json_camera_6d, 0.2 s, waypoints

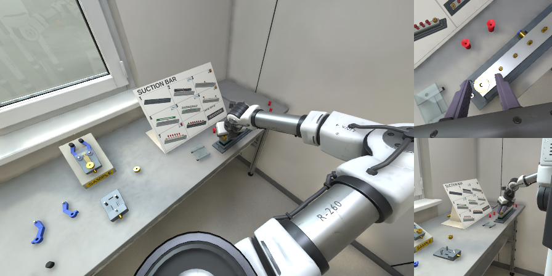R 83 -15 751, -10 27 96, 97 -17 15, 39. Base. Head -9 46. Camera 599, 0 -70 -72
{"arm": {"position": [0.083, -0.015, 0.751], "rotation": [-0.200, -0.949, 0.243, 0.974, -0.167, 0.152], "gripper": 0.039}, "base": [0.000, 0.000, 0.000], "head": [-0.159, 0.799]}

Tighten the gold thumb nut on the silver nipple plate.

{"arm": {"position": [0.083, -0.014, 0.751], "rotation": [-0.215, -0.891, 0.401, 0.974, -0.165, 0.155], "gripper": 0.039}, "base": [0.000, 0.000, 0.000], "head": [-0.158, 0.799]}
